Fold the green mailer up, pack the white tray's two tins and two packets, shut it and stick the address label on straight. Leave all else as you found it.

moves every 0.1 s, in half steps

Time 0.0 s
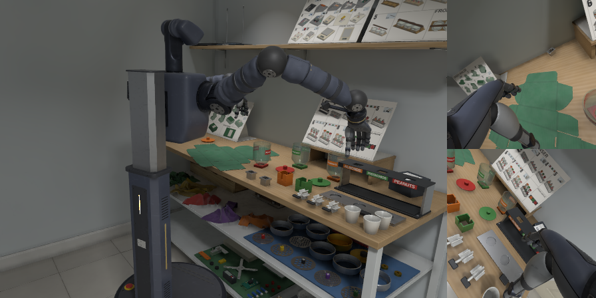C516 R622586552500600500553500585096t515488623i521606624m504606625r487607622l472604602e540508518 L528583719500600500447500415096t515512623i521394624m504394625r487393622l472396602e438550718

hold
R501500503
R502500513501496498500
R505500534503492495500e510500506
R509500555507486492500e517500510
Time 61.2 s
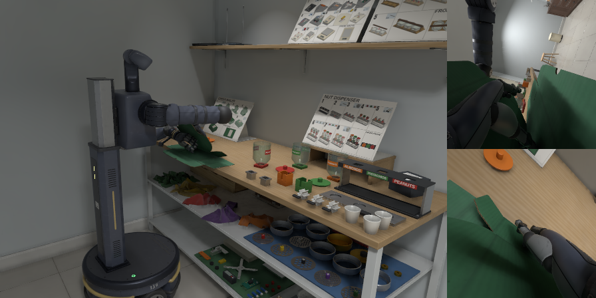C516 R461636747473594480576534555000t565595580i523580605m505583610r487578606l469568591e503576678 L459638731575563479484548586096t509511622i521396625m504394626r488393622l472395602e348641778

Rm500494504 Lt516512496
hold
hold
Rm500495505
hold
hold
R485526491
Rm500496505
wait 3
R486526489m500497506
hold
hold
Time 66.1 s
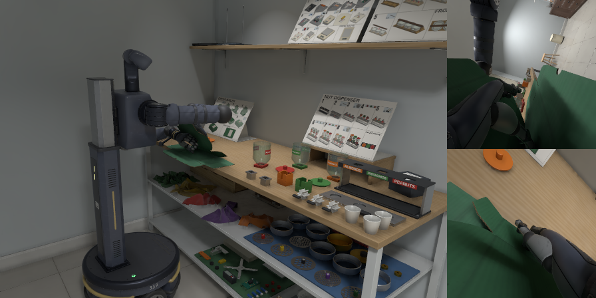C516 R462633748469593478575538554000t565595580i523580605m505585616r487578606l469568591e503576678 L459639731572565477482550585096t507509622i521396625m504394626r488393622l472395602e349641777

R548464533499500513500m500504504e505482491 L505512508486502515500
R562464537505500510500m500501499e505482487 L506514506488500512500t514508498
R566466537509500505500m500498495e504486489
R566466535508500498500m500497494
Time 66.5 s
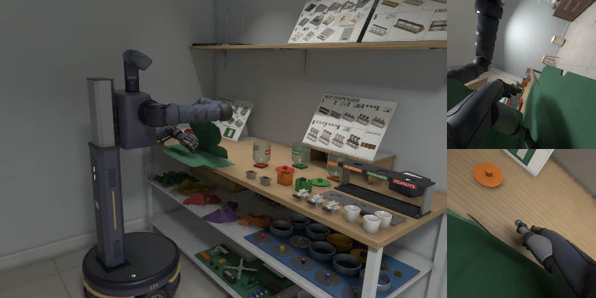C516 R475625755465592482573540556000t565595580i523580605m505585615r487578606l469568591e504572675 L460638731569568475479552583096t507508622i521396625m504394626r488393622l472395602e351641779

R562462533510500492500
R558456532509502489500m500499498 Lt514509498
R557454529507502488500m500500499
R558454528508500486500 Lt515509498
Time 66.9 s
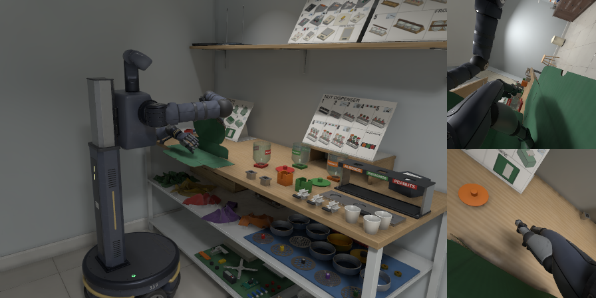C516 R488615762472595488576530558000t565595580i523580605m505584612r487578606l469568591e504568676 L460638732569568475479552583096t507508622i521396625m504394626r488393622l472395602e351641779

R558452523508500484500
R557452518507502481500
R558450516505502480500e496466500
R550458514504500481500e496468500 L503506502491500507500t515509498
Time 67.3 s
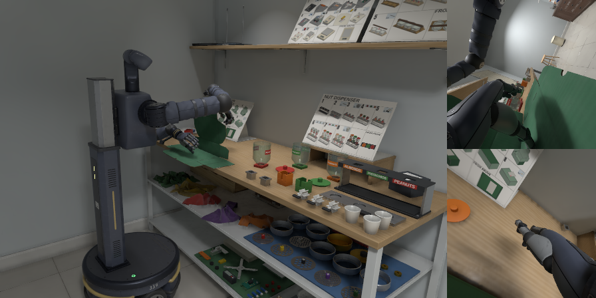C516 R501604766486599492580516558000t565595580i523580605m505584611r487578606l469568591e503561676 L460638732569568475479552583096t508508622i521396625m504394626r488393622l472395602e351641779

R539468512504500486500 L505488503489500510500t516509498
R525482505502500492500 L505470503488500512500
R511492502 L502460504487500513500
R500496500501500498500 L501464503490500508500t498499501
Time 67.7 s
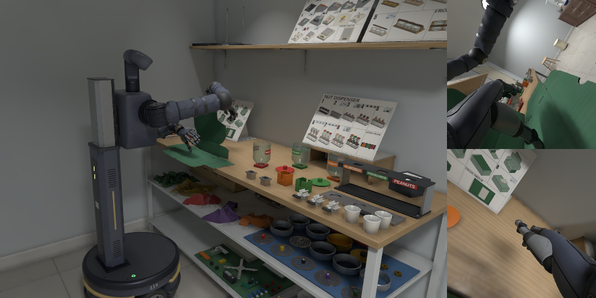C516 R506600767491599494580511559000t565595580i523580605m505584611r487578606l469568591e503559676 L461632732562572470475555579096t523516620i521396625m504394626r488393622l472395602e355639781

R498500499 L500482500t493497503
L500496500497500501500t493496502
R500502500
hold
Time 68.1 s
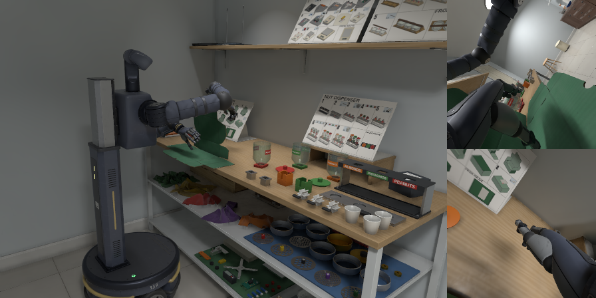C516 R506600767491599494580511559000t565595580i523580605m505584611r487578606l469568591e503558676 L461630732562572468474557578096t516512622i521396625m504394626r488393622l472395602e356639782

hold
hold
R497500498
hold
hold
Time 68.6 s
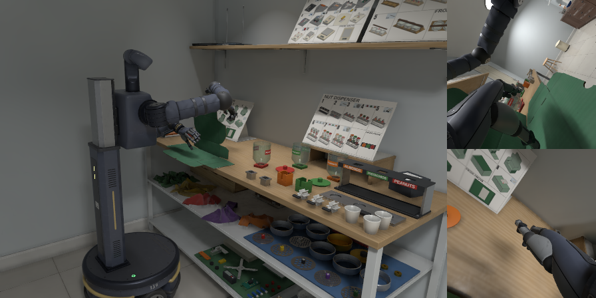C516 R505600767491599494580511559000t565595580i523580605m505584611r487578606l469568591e503558676 L461630732562572468474557578096t516512622i521396625m504394626r488393622l472395602e356639782

hold
R500498500 L500498500
R500490500e499488502 L500490500e501490498
R500478500e499474502 L500476500e501478498
R498466499e499466502 L500466500e500466500
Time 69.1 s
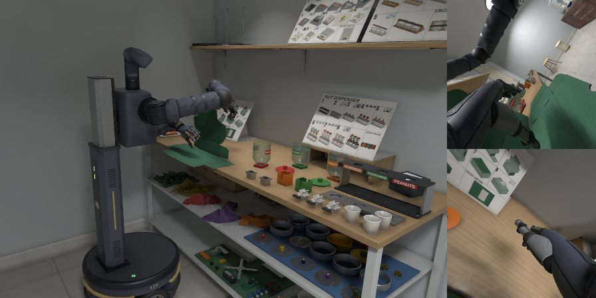C516 R505597767491599494580511559000t565595580i523580605m505584611r487578606l469568591e503556676 L461627732562572468474557578096t516512622i521396625m504394626r488393622l472395602e356636782

R498456499e499460502 L500458500e502460501
R500448500e499456502 L500450500e503456502
R500454500e499456502 L500452500e502456501
R500458500e499458502 L498456499e500458500
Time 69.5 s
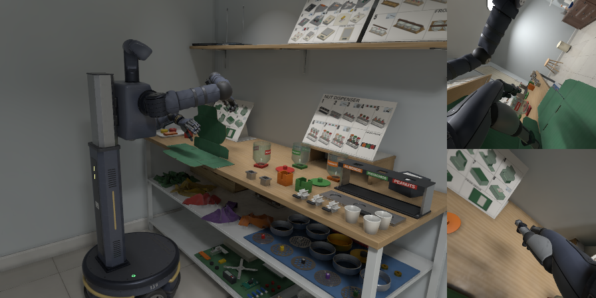C516 R505586767491599494580511559000t565595580i523580605m505584611r487578606l469568591e503546676 L461616732562572468474556578096t516512622i521396625m504394626r488393622l472395602e357627782

R500458500e499458502 L498460499e500460500
R500462500e500460500 L500464500e500460500
R500462500e500462500 L500462500e500460500
R500460500e500462500 L500460500e500460500
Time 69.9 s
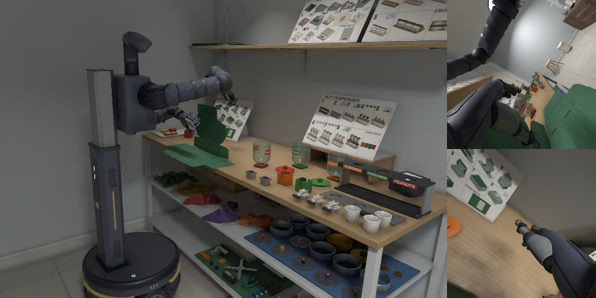C516 R505577767491599494580511559000t565595580i523580605m505584611r487578606l469568591e503537676 L461607732562572468474557578096t516512622i521396625m504394626r488393622l472395602e357618782

R500460500e500460500 L500458500e500460500
R498460499e500460500 L500460500e500460500
R498460499e500460500 L501462498e500460500
R500462500e500462500 L501464498e498460499
